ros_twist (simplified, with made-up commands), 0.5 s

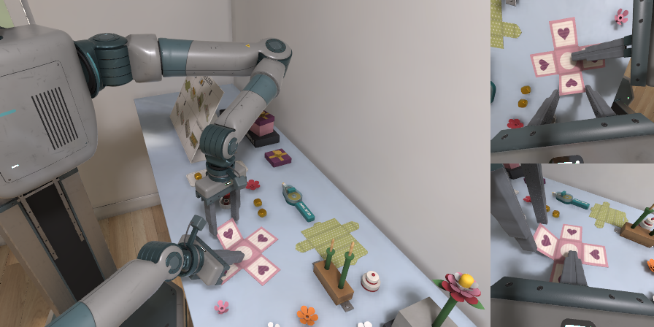R 488 198 18, 16 75 -64, 98 -21 0, 0. L 412 241 63, 0 0 -100, -21 -98 0, 67. Base. Camera 808 -216 688, -47 67 -58, 82 57 -1

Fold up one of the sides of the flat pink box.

right_twist: {linear: {x: 0.000, y: 0.000, z: 0.000}, angular: {x: 0.00, y: 0.00, z: 0.00}}
right_gripper: {position: 0.000}
left_twist: {linear: {x: 0.100, y: -0.022, z: 0.010}, angular: {x: 0.00, y: 0.00, z: 0.00}}
left_gripper: {position: 0.065}
cmd_vel: {linear: {x: 0.000, y: 0.000}, angular: {z: 0.000}}
